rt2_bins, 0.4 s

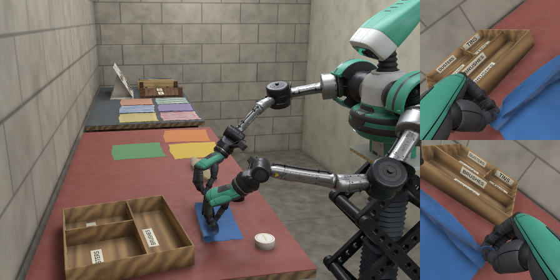R 662 -11 71, 10 18 -98, 96 23 14, 0, tips 17 46 123, 23 57 126, 4 53 125, -12 49 121, -28 51 109. L 668 202 69, 11 -17 -98, -96 22 -15, 0, tips 12 -44 124, 21 -48 125, 3 -50 126, -13 -47 122, -27 -49 109. Base. Camera 868 1315 641, -16 -95 -28, -99 16 0

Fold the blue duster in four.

0 114 128 117 123 137 130 255 128 128 128 128 128 128 128 128 128 128 128 128 128 128 128 113 128 116 134 137 127 255 128 128 128 128 128 128 128 128 128 128 128 128 128 128 128 128 128 128
